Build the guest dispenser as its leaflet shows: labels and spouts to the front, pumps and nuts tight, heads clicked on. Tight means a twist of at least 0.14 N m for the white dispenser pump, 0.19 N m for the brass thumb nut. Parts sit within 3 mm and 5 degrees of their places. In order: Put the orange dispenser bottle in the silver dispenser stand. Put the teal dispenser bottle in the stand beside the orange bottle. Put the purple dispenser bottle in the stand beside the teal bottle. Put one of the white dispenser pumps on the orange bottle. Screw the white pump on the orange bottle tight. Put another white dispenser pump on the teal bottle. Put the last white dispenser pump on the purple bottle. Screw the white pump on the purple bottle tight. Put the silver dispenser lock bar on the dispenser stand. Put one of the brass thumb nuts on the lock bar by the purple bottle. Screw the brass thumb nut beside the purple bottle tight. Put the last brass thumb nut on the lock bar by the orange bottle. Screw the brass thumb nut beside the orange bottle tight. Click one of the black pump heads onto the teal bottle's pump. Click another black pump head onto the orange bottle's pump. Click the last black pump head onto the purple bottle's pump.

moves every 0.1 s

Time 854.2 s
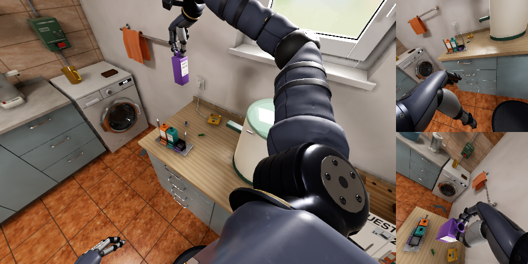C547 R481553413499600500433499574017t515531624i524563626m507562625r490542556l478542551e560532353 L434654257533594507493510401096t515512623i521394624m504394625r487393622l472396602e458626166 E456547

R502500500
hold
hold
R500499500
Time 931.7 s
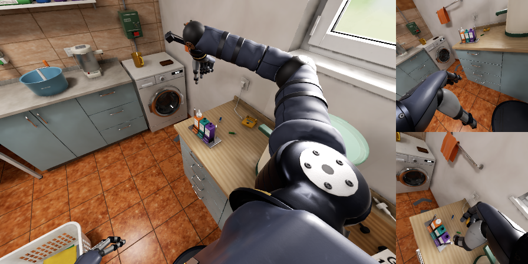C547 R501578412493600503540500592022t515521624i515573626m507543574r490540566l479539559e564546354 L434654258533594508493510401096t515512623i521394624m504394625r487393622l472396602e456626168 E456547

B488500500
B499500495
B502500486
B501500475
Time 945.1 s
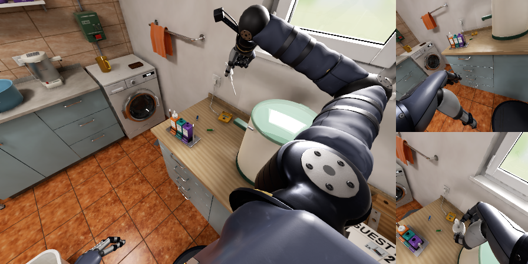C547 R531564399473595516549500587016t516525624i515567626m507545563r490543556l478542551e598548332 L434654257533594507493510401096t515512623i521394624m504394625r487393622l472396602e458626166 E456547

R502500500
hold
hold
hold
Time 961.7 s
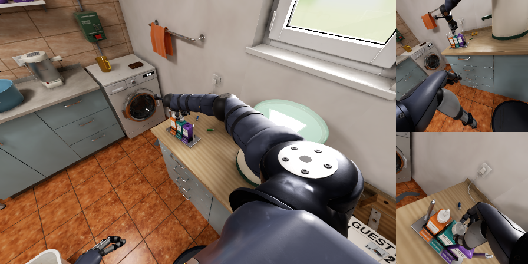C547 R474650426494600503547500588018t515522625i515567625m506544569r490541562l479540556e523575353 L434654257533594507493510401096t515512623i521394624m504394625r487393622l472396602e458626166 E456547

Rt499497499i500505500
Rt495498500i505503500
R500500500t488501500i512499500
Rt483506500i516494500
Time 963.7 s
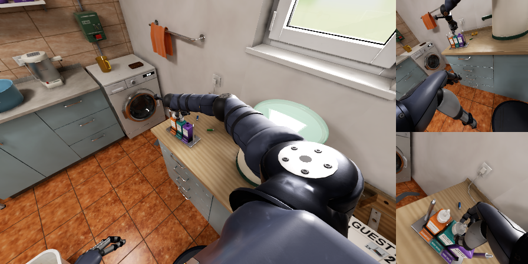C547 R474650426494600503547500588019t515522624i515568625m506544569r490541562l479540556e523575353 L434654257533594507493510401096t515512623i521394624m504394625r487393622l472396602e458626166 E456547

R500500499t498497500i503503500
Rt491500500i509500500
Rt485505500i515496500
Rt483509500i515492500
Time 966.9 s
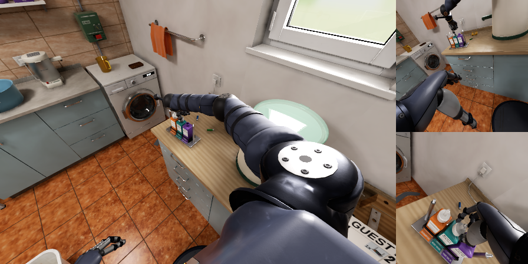C547 R474650426494600503547500588011t503527625i526562625m506544569r490541562l479540556e523575353 L434654257533594507493510401096t515512623i521394624m504394625r487393622l472396602e458626166 E456547

Rt514511497i493490496
Rt514513496i494489496
Rt512514496i494488496
Rt510515496i496488496
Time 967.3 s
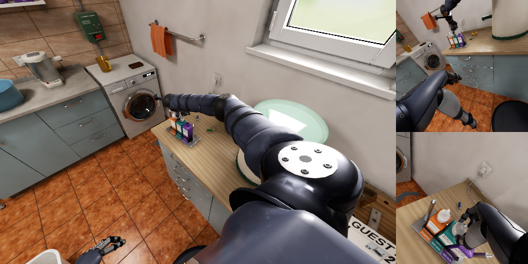C547 R474651426494600503547500588017t513523625i517565625m506544569r490541562l479540556e523575353 L434654257533594507493510401096t515512623i521394624m504394625r487393622l472396602e458626166 E456547

Rt503500499i496502500
Rt501498499i499505500
Rt500497499i499506500
Rt497498500i504503500
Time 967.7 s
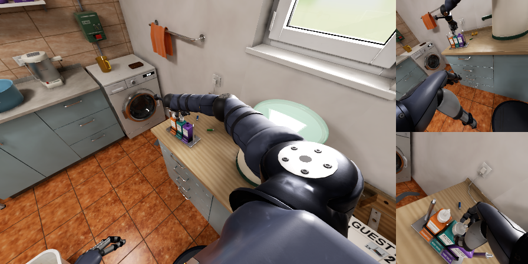C547 R474650426494600503547500588022t515521624i515571625m506544569r490541562l479540556e523575353 L434654257533594507493510401096t515512623i521394624m504394625r487393622l472396602e458626166 E456547

R500500500t489500500i510500500
Rt484505500i516495500
Rt484509500i514492500
Rt492510500i507491500
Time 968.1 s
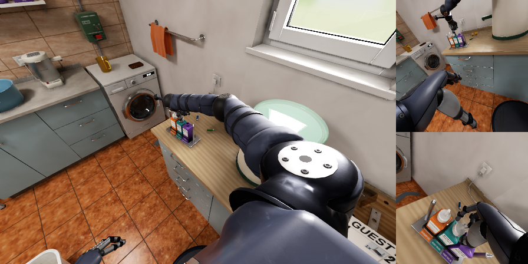C547 R474651426494600503547500588016t499524624i531567625m506544569r490541562l479540556e523575353 L434654257533594507493510401096t515512623i521394624m504394625r487393622l472396602e458626166 E456547

Rt503511500i499489499
Rt510513499i493487497
Rt511513499i492487496
Rt512508500i493490497
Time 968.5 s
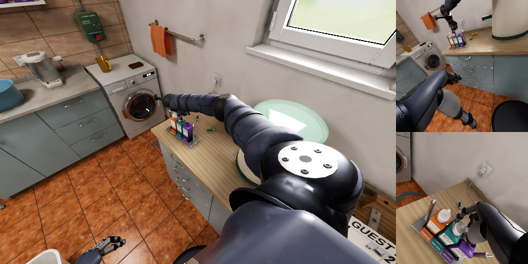C547 R474651426494600503547500588005t498532624i530560625m506544569r490541562l479540556e523575353 L434654257533594507493510401096t515512623i521394624m504394625r487393622l472396602e458626166 E456547

hold
Rt513508499i493491496
Rt513509497i492490495
Rt514510497i492490495
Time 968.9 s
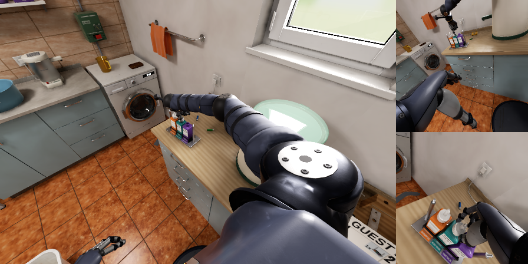C547 R474651426494600503547500588012t504527625i525563625m506544569r490541562l479540556e523575353 L434654257533594507493510401096t515512623i521394624m504394625r487393622l472396602e458626166 E456547

Rt514512496i493489495
Rt513514496i494489496
Rt511515496i495488496
hold
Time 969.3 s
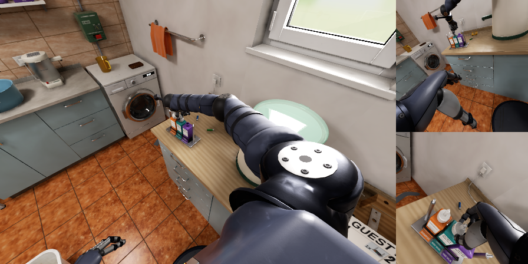C547 R474651426494600503547500588016t514524625i517565625m506544569r490541562l479540556e523575353 L434654257533594507493510401096t515512623i521394624m504394625r487393622l472396602e458626166 E456547

Rt501499499i497503500
Rt500496499i499506500
Rt497496499i501505500
R500500500t492499500i508502500
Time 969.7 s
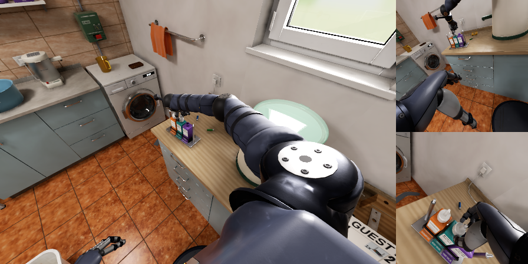C547 R474651426494600503547500588023t514520624i516571625m506544569r490541562l479540556e523575353 L434654257533594507493510401096t515512623i521394624m504394625r487393622l472396602e458626166 E456547

Rt485504500i514497500e500496500
Rt484508500i516493500
Rt489509500i510491500
Rt498510500i502490499
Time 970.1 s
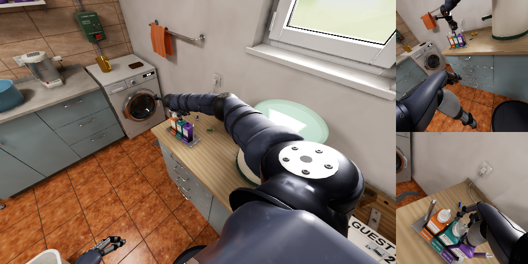C547 R474651426494600503547500588011t497528624i533563625m506544569r490541562l479540556e523574353 L434654257533594507493510401096t515512623i521394624m504394625r487393622l472396602e458626166 E456547

Rt507513500i495488498
Rt511514499i492487496
Rt512508500i493490497
hold
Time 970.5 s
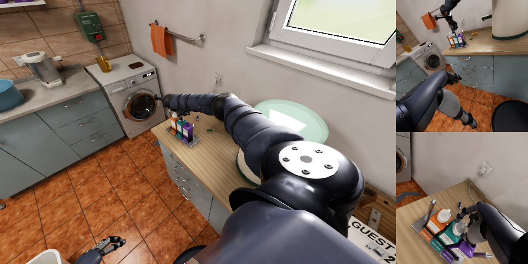C547 R474651426494600503547500588005t499532624i531560625m506544569r490541562l479540556e523574353 L434654257533594507493510401096t515512623i521394624m504394625r487393622l472396602e458626166 E456547

Rt513508499i493491496
Rt513509498i492491496
Rt514510497i492491495
Rt514511497i492490496
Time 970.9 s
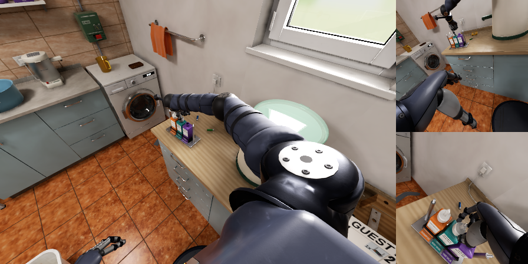C547 R474651426494600503547500588013t506526625i524564625m506544569r490541562l479540556e523574353 L434654257533594507493510401096t515512623i521394624m504394625r487393622l472396602e458626166 E456547

Rt513513496i493489496
Rt511514496i494488496
Rt509515496
Rt503500499i497502500
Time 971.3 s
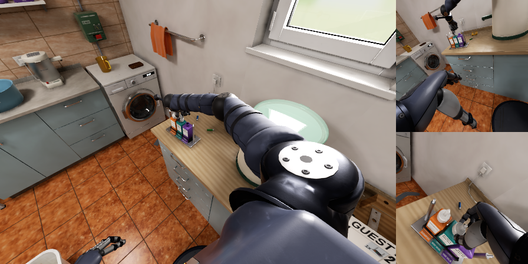C547 R474651426494600503547500588017t514523625i516565625m506544569r490541562l479540556e523574353 L434654257533594507493510401096t515512623i521394624m504394625r487393622l472396602e458626166 E456547

Rt501497499i499505500
Rt499497499i500505500
Rt495498500i505503500
Rt488501500i512499500
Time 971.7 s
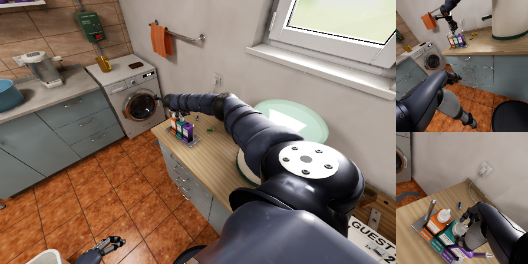C547 R474651426494600503547500588022t514520624i517571625m506544569r490541562l479540556e523574353 L434654257533594507493510401096t515512623i521394624m504394625r487393622l472396602e458626166 E456547

Rt483506500i515494500
Rt485509500i513492500
Rt494510500i505491499
Rt504512500i497489498
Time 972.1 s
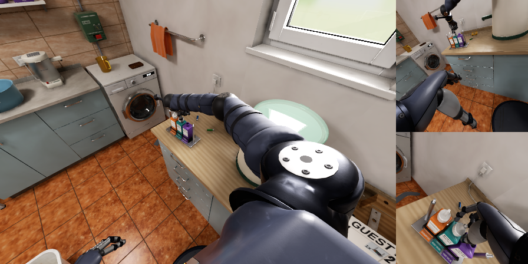C547 R474651426494600503547500588008t496530624i532561625m506544569r490541562l479540556e523574353 L434654257533594507493510401096t515512623i521394624m504394625r487393622l472396602e458626166 E456547

Rt511514499i493486497
Rt513509500i493490497
hold
Rt512508499i493491496
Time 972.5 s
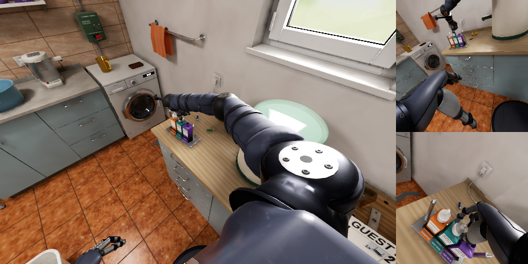C547 R474651426494600503547500588008t500530625i530560625m506544569r490541562l479540556e523574353 L434654257533594507493510401096t515512623i521394624m504394625r487393622l472396602e458626166 E456547

R500501500t513509498i493491496
Rt513510497i492490495
Rt514511497i492490496
Rt514512497i493489496
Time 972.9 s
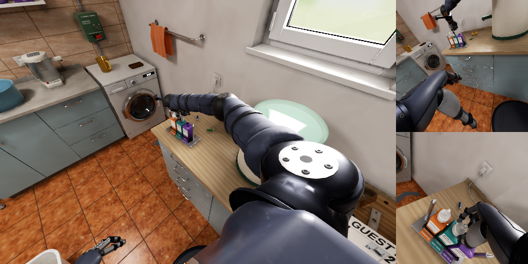C547 R474651426494600503547500588015t507525625i522564625m506544569r490541562l479540556e523574353 L434654257533594507493510401096t515512623i521394624m504394625r487393622l472396602e458626166 E456547

Rt513514496i494489496
Ri496488496
Rt503501499i496502500
Rt501498499i498504500
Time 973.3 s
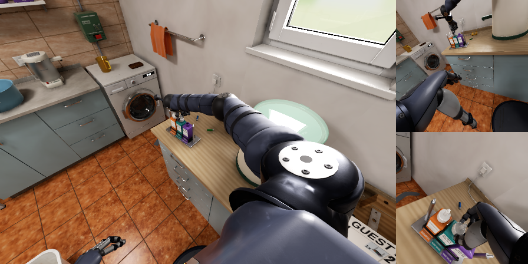C547 R474651426494600503547500588018t515523624i515567625m506544569r490541562l479540556e523575353 L434654257533594507493510401096t515512623i521394624m504394625r487393622l472396602e458626166 E456547

Rt500496499i499505500
Rt497497500i502504500
Rt491500500i509501500
Rt485505500i515496500
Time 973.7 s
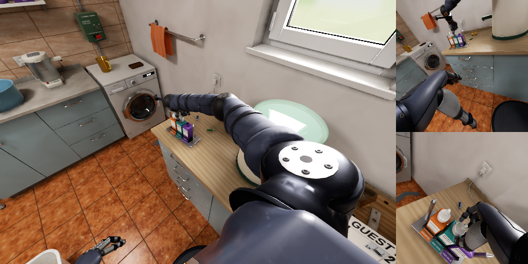C547 R474651426494600503547500588022t509520624i521571625m506544569r490541562l479540556e523575353 L434654257533594507493510401096t515512623i521394624m504394625r487393622l472396602e458626166 E456547

Rt484509500i516492500
Rt490509500i509491500
Rt500511500i500490499
Rt508513499i493487497
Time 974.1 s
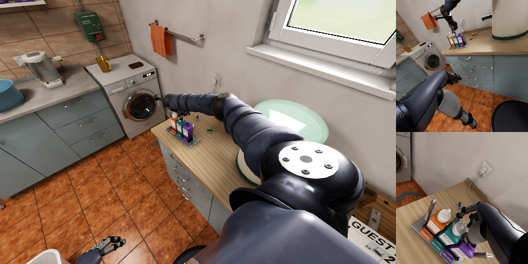C547 R474651426494600503547500588006t498531624i532560625m506544569r490541562l479540556e523575353 L434654257533594507493510401096t515512623i521394624m504394625r487393622l472396602e458626166 E456547

Rt511513499i492487496
Rt512508500i493490497
Rt512507500
Rt513507499i493490496
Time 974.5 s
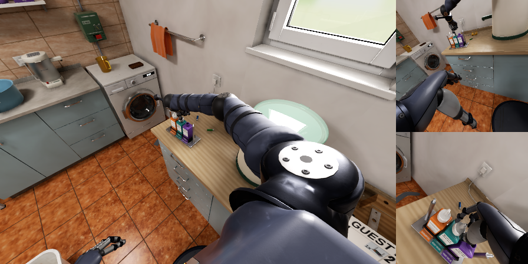C547 R474651426494600503547500588007t500531625i530561625m506544569r490541562l479540556e523574353 L434654257533594507493510401096t515512623i521394624m504394625r487393622l472396602e458626166 E456547

Rt513509498i492490496
Rt514510497i492490495
Rt514512496i493490495
Rt513514496i494489496
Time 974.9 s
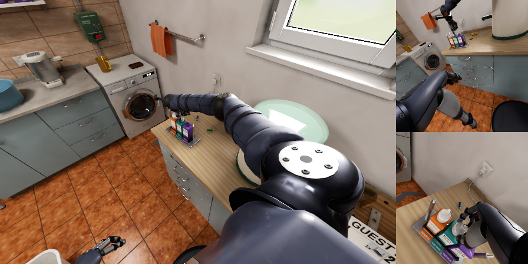C547 R474651426494600503547500588015t509524625i521565625m506544569r490541562l479540556e523575353 L434654257533594507493510401096t515512623i521394624m504394625r487393622l472396602e458626166 E456547

Rt511515496i495488496
hold
Rt502499499i497502500
Rt500496499i498505500
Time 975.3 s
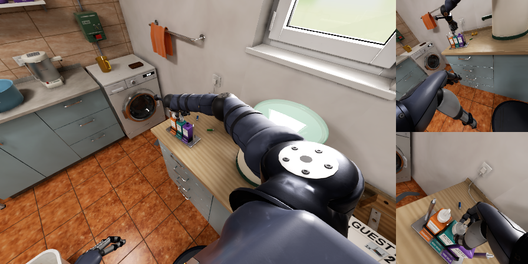C547 R474651426494600503547500588018t515522624i515567625m506544569r490541562l479540556e523575353 L434654257533594507493510401096t515512623i521394624m504394625r487393622l472396602e458626166 E456547

Rt498496499i500505500
Rt493498500i506503500
R500500500t487503500i513498500
Rt483508500i516493500
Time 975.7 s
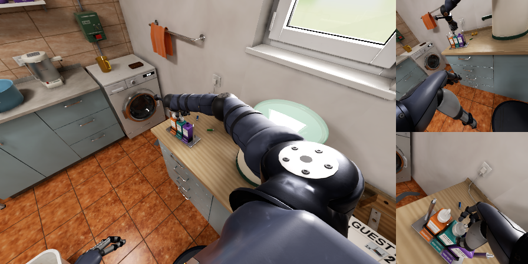C547 R474651426494600503547500588021t505521624i525569625m506544569r490541562l479540556e522575353 L434654257533594507493510401096t515512623i521394624m504394625r487393622l472396602e458626166 E456547

Rt487510500i512491500
Rt496510500i504491499
Rt506512500i496489498
Rt511513499i492487496
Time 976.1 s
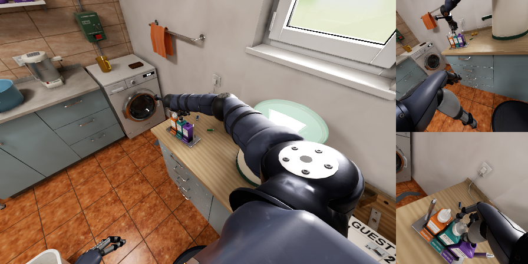C547 R474651426494600503547500588005t498532624i532559625m506544569r490541562l479540556e522575353 L434654257533594507493510401096t515512623i521394624m504394625r487393622l472396602e458626166 E456547

Rt513508500i493490497
Ri493490497
Rt512508499i493490496
Rt512509498i492490496
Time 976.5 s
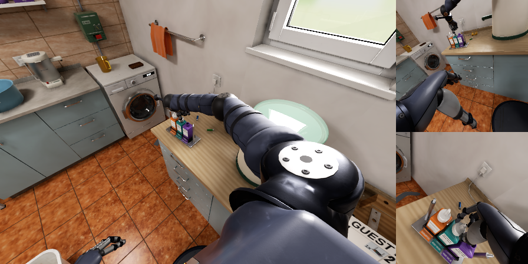C547 R474651426494600503547500588009t501529625i528561625m506544569r490541562l479540556e522575353 L434654257533594507493510401096t515512623i521394624m504394625r487393622l472396602e458626166 E456547

Rt513510497i492490495
Rt514511497i492490496
Rt514513496i494489496
Rt513515496i495488496
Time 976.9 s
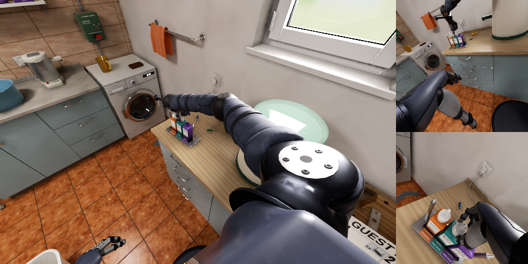C547 R474651426494600503547500588016t510523625i519565625m506544569r490541562l479540556e522575353 L434654257533594507493510401096t515512623i521394624m504394625r487393622l472396602e458626166 E456547

Ri497488496
Rt503501499i496502500
Rt500498499i498505500
Rt500496499i499505500
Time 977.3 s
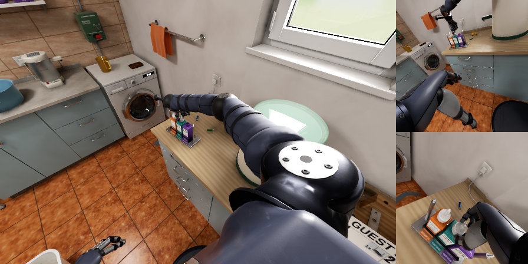C547 R474651426494600503547500588020t515522624i515569625m506544569r490541562l479540556e522575353 L434654257533594507493510401096t515512623i521394624m504394625r487393622l472396602e458626166 E456547

R500500499t496497500i504503500
Rt489500500i510500500
Rt484506500i516495500
Rt485509500i515492500
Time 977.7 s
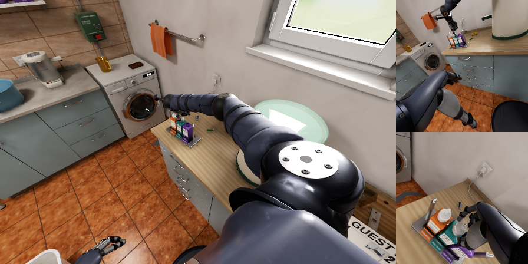C547 R474651426494600503547500588018t501523624i529568625m506544569r490541562l479540556e523575353 L434654257533594507493510401096t515512623i521394624m504394625r487393622l472396602e458626166 E456547

Rt492510500i507491499
Rt502511500i498489498
R500500500t509514499i492487497
Rt511513499i492487497
